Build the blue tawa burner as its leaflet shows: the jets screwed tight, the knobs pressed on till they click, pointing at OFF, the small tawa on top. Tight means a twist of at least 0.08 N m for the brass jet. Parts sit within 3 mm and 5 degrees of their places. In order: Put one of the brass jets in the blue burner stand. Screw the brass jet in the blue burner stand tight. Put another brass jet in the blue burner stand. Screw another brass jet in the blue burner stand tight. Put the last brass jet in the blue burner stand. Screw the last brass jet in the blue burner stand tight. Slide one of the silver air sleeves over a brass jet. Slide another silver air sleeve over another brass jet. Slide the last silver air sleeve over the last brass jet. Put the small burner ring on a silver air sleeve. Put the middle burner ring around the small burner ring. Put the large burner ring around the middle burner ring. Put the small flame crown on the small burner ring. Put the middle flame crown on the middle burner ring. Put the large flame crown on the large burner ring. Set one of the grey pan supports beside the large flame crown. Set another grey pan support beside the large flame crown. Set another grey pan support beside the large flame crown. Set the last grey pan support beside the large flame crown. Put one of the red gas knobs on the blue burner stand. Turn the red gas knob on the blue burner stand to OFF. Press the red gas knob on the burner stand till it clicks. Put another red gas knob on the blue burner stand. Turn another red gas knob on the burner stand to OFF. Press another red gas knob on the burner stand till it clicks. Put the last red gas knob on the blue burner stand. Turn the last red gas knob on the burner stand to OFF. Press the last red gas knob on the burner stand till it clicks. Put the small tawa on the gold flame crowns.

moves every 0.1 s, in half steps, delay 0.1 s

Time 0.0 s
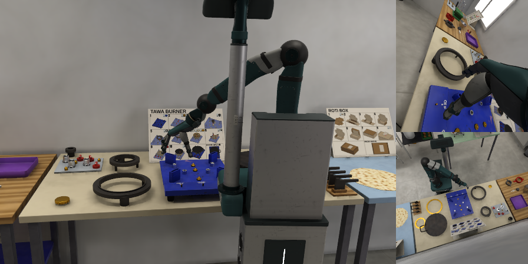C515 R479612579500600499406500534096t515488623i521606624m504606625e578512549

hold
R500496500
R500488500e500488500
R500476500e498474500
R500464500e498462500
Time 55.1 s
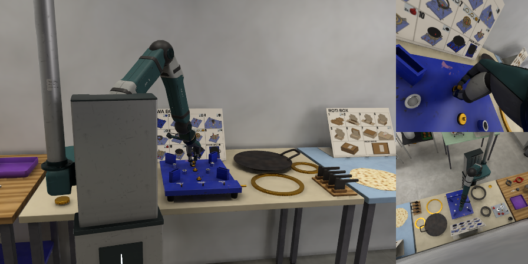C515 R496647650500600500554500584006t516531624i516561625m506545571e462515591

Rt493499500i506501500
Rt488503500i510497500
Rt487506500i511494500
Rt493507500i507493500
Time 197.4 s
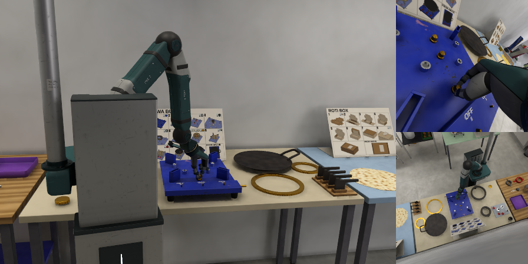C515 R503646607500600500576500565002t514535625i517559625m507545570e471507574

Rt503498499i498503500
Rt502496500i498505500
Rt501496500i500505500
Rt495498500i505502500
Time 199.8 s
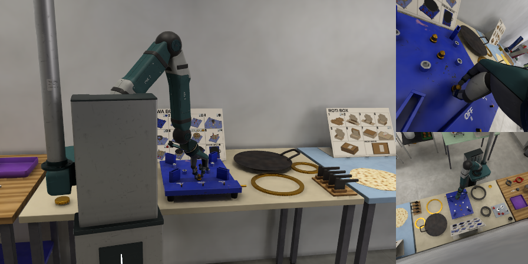C515 R503646607500600500576500565008t517531624i516563625m507545570e471507574

Rt488504500i511496500
Rt489506500i510495500
Rt497508499i504493499
Rt506512498i497489497
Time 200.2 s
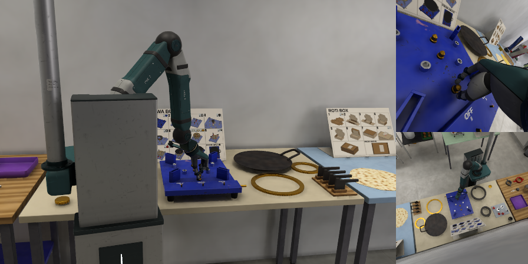C515 R503646607500600500576500565001t503536625i528559625m507545570e471507574

Rt512515497i494485495
Rt514510498
Ri495489496
Rt513510497i495488495
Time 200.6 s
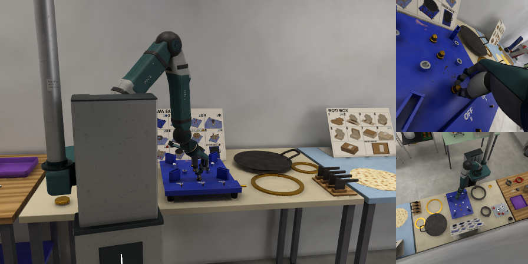C515 R503646607500600500576500565000t507539624i525556625m507545570e471507574

Rt513511496
Rt512513495i496487494
Rt512515495i496486494
Rt512516494
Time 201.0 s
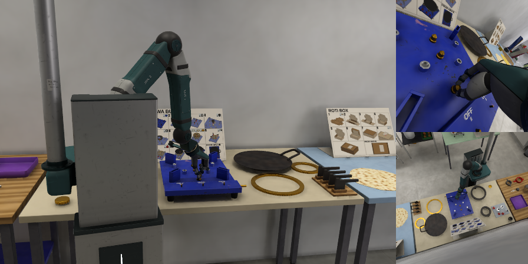C515 R503646607500600500576500565000t510537624i520558625m507545570e471507574

hold
Ri500484494
Rt506499500i498501500
Rt505496500i498504500
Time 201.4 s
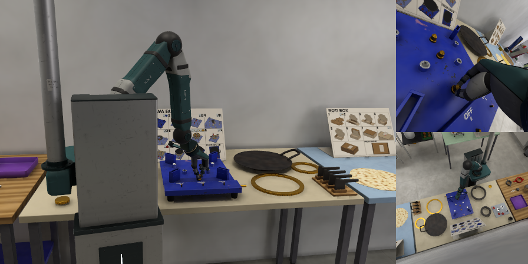C515 R503646607500600500576500565002t513535625i516559625m507545570e471507574

Rt504495500i499505500
Rt501497499i501503499
Rt495499500i506501500
Rt489503500i510498500
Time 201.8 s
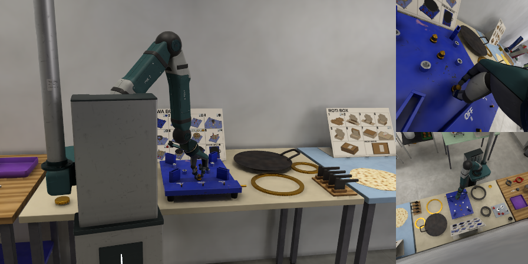C515 R503646607500600500576500565008t516531624i516563625m507545570e471507574

Rt488506500i511495500
Rt493507500i506494500
Rt502510499i499491498
Rt510514498i495486496
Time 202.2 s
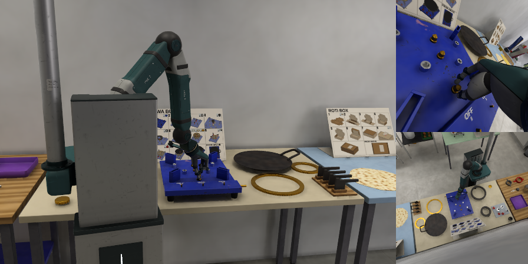C515 R503646607500600500576500565000t504537624i527558625m507545570e471507574

Rt512515496i494485494
Rt514509498i495489496
Rt513509497i495489495
Rt513510497
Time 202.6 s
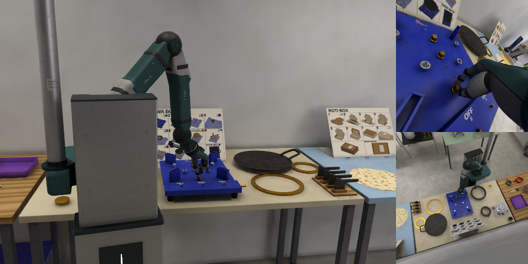C515 R503646607500600500576500565000t507539624i524556625m507545570e471507574

Rt513512496i496487495
Rt512514495i496486494
Rt512515494
hold
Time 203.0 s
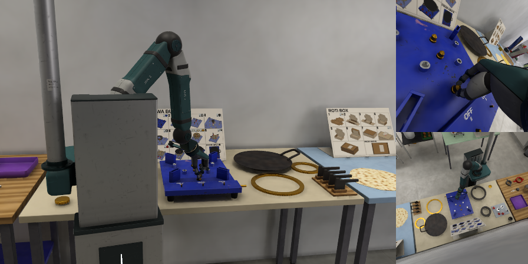C515 R503646607500600500576500565000t510537624i519558625m507545570e471507574

Ri500484494
hold
Rt506497500i497503500
Rt506494500i498505500
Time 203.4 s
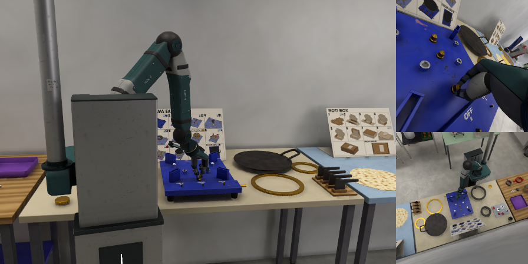C515 R503646607500600500576500565002t512535624i517559625m507545570e471507574

Rt504495500i499505500
Rt498498500i504503500
Rt491501500i508499500
Rt488505500i511496500
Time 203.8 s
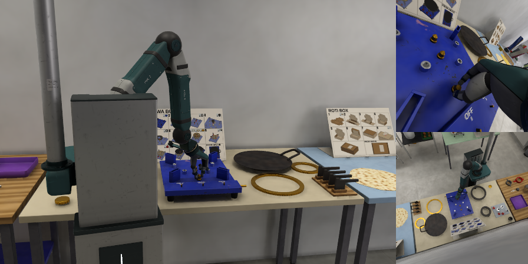C515 R503646607500600500576500565008t514531624i518564625m507545570e471507574

Rt491507500i509494500
Rt498509499i502492498
Rt507512498i496488496
Rt512515497i494485495
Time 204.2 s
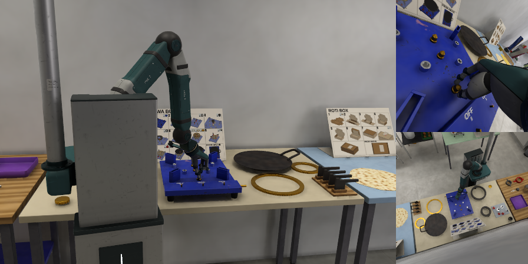C515 R503646607500600500576500565000t505539624i526556624m507545570e471507574

Rt514509498i495488496
Rt513509498i495489496
Rt513510497i495488495
Rt513512496
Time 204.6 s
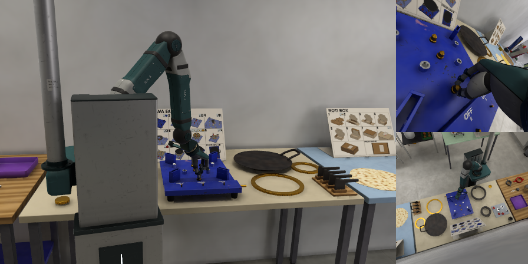C515 R503646607500600500576500565000t508538625i523557625m507545570e471507574

Rt512513495i496487494
Rt513515494i497486493
hold
Rt511517494i499485494
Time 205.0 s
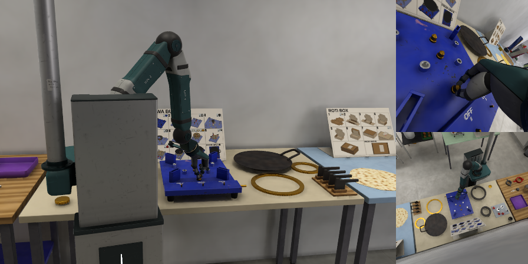C515 R503646607500600500576500565000t511537624i519558625m507545570e471507574

Ri499484494
Rt505499500i497501500
Rt504496500i499504500
Rt504495500i499505500
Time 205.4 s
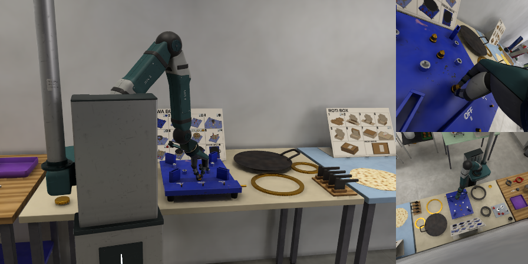C515 R503646607500600500576500565003t513535625i516560625m507545570e471507574

Rt500497500i502503500
Rt494500500i507501500
Rt489503500i511497500
Rt489506500i511495500
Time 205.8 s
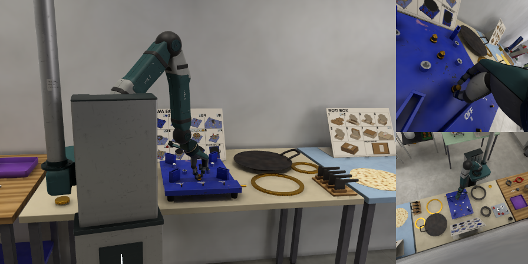C515 R503646607500600500576500565008t512531625i520563625m507545570e471507574

Rt495507499i505493499
Rt504511499i498490498
Rt511514497i494485495
Rt512514497i494485495
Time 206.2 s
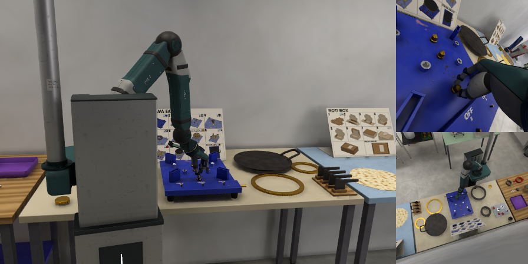C515 R503646607500600500576500565000t506540624i526556625m507545570e471507574

Rt514509498i495489496
Rt513509497
Rt513511496i495488494
Rt511513495i495487494
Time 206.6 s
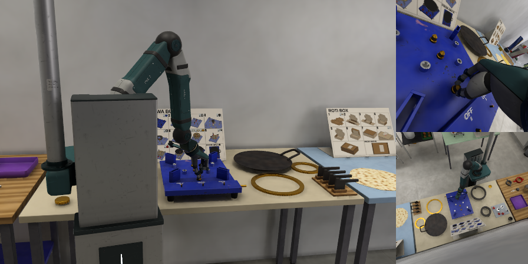C515 R503646607500600500576500565000t509537625i524557625m507545570e471507574

Rt511515494
Rt510516494
Rt509518493
Ri500484494
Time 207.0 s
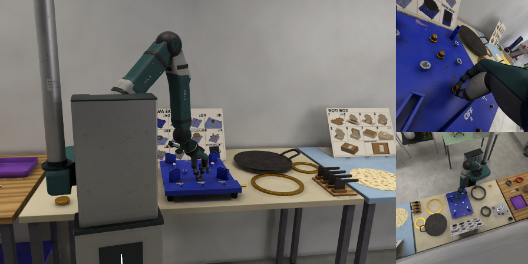C515 R503646607500600500576500565002t514535625i519559625m507545570e471507574

hold
Rt502498500i497503500
Rt502495500i497505500
Rt500496499i499505499
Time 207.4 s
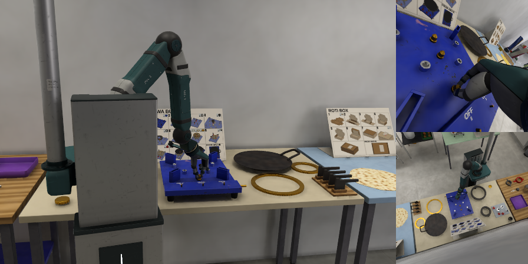C515 R503646607500600500576500565004t516534625i517561625m507545570e471507574

R500500500t495498499i504502499
Rt490502500i509499500
Rt488505500i511496500
Rt492507500i508494500
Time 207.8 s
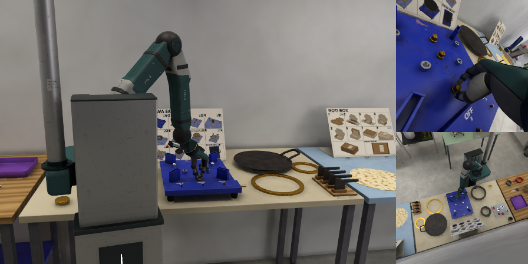C515 R503646607500600500576500565006t507533624i524562625m507545570e471507574

Rt500509500i501491499
Rt508513498i495487496
Rt512515497i493484495
Rt513509498i495489496
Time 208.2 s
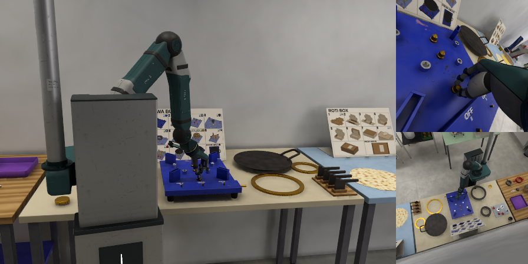C515 R503646607500600500576500565000t506540624i525556625m507545570e471507574

Rt513509498
Rt513511497
Rt512513495i496488494
Ri496487494
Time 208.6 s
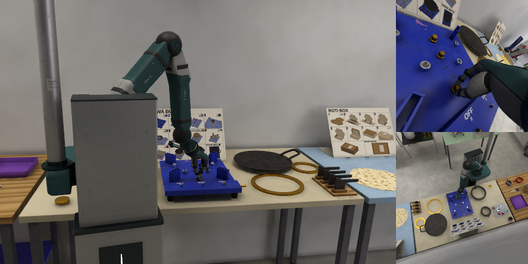C515 R503646607500600500576500565000t509537625i524557625m507545570e471507574

Rt511515494
Rt511517494i498485494
Rt510517493
Rt509518493i499484494
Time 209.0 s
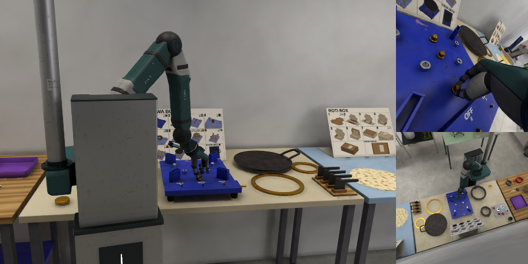C515 R503646607500600500576500565001t512536625i519558625m507545570e471507574

Rt504499500i497502500
Rt503496500i497505500
Rt502496499
Rt498498499i503503499
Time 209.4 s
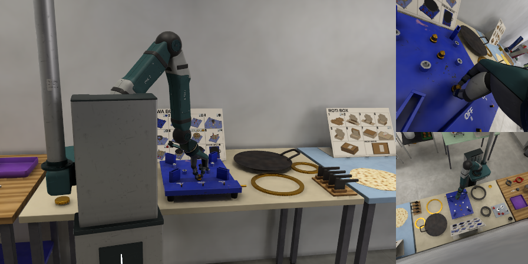C515 R503646607500600500576500565006t516533625i515562625m507545570e471507574

Rt492500500i508500500
Rt488504500i511497500
Rt489506500i510495500
Rt497508500i504493499
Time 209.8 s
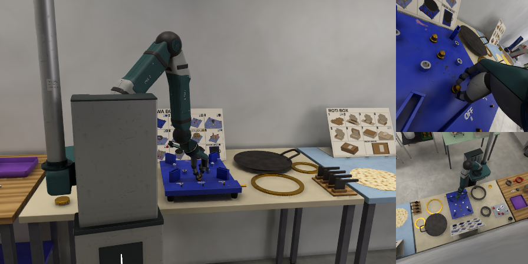C515 R503646607500600500576500565004t505534624i526561625m507545570e471507574

Rt505512499i497489497
Rt511515497i493485495
Rt514510498
Ri496489496
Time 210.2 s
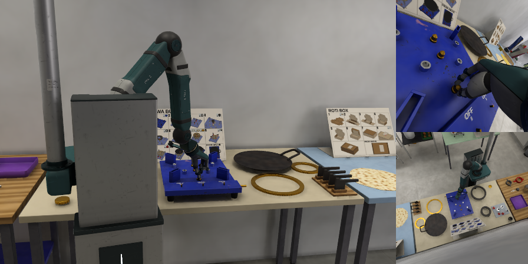C515 R503646607500600500576500565000t507539624i524556625m507545570e471507574

Rt513510497
Rt512512496i496488495
Rt512514495i496487494
Rt511515494i496486494
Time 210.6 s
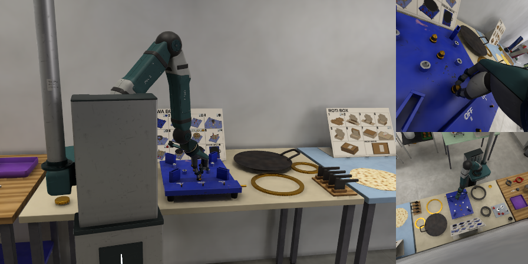C515 R503646607500600500576500565000t510536625i521558625m507545570e471507574

hold
Rt510517493
Ri500484494
Rt505500500i498501500
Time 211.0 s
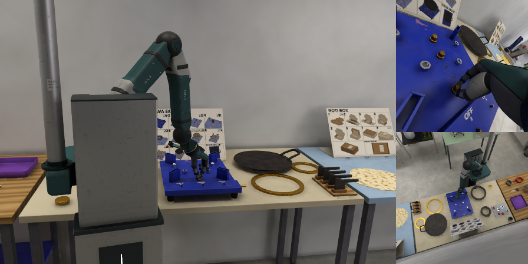C515 R503646607500600500576500565002t512535625i518559625m507545570e471507574

Rt504497500i497503500
Rt503496500i498505500
Rt500497499i500503499
Rt494499500i506501500
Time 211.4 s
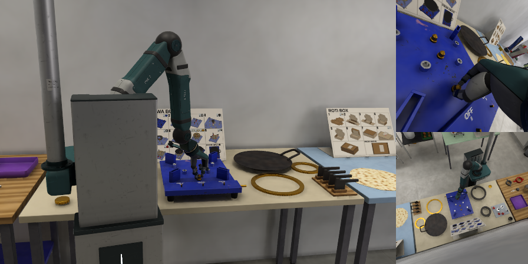C515 R503646607500600500576500565008t516531624i515563625m507545570e471507574

Rt489503500i510498500
Rt488506500i511495500
Rt493507499i506494499
Rt503510499i500491498
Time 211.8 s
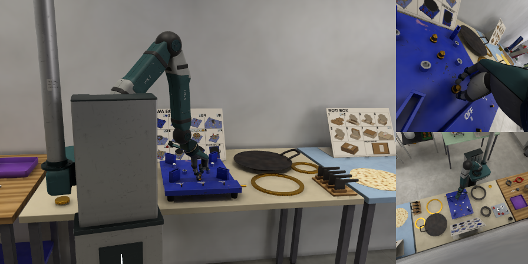C515 R503646607500600500576500565001t503536624i527559625m507545570e471507574

Rt510514498i495486496
Rt513515497i494485495
Rt514509498i495489496
Rt513510497i495489495
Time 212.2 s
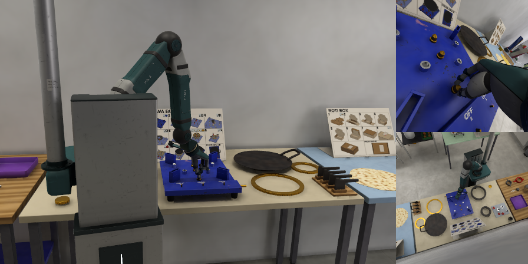C515 R503646607500600500576500565000t506540624i525556625m507545570e471507574

Ri495488495
Rt513513495i496487494
Rt512514495
Rt512515494i497485494
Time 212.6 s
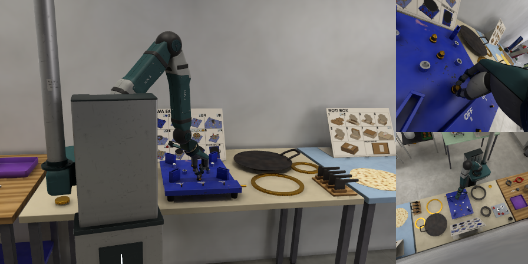C515 R503646607500600500576500565000t510537624i521558625m507545570e471507574

Rt511516494
hold
hold
Rt504498500i499502500
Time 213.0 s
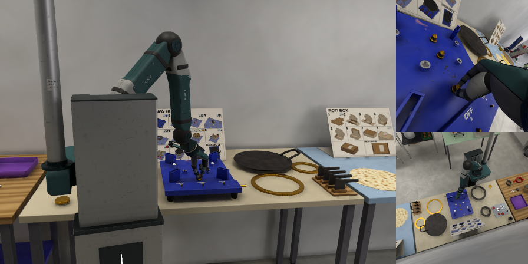C515 R503647607500600500576500565001t513536624i516559625m507545570e471507574

Rt504495500i499505500
Rt503495500
Rt498498500i504503500
Rt491501500i509499500
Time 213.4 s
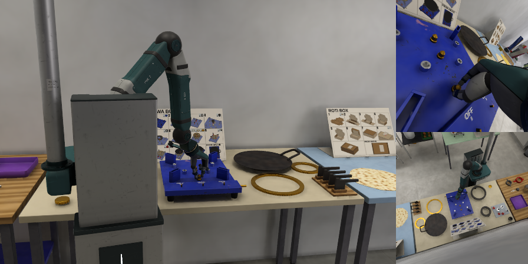C515 R503646607500600500576500565008t516531625i515563625m507545570e471507574

Rt488505500i512496500
Rt490507499i508494499
Rt498509499i502492499
Rt507512498i496488497
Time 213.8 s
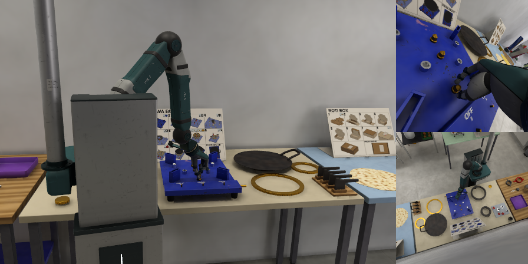C515 R503646607500600500576500565001t504536624i527559625m507545570e471507574

Rt512515497i494485495
Rt514509499i495488496
Rt513509498
Rt513510497i495488495
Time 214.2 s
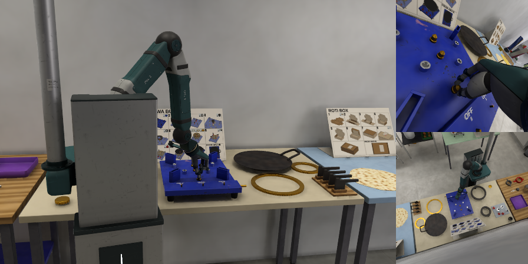C515 R503646607500600500576500565000t507539624i525556625m507545570e471507574

Rt513511496i495487494
Rt513512495
Rt513514494i496486493
hold
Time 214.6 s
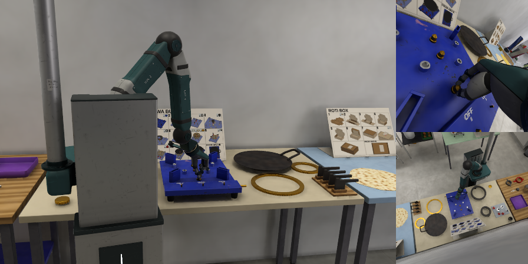C515 R503647607500600500576500565000t508538624i522557625m507545570e471507574

Rt513515494
hold
Rt509497501i498502500
Rt509494501i498505500
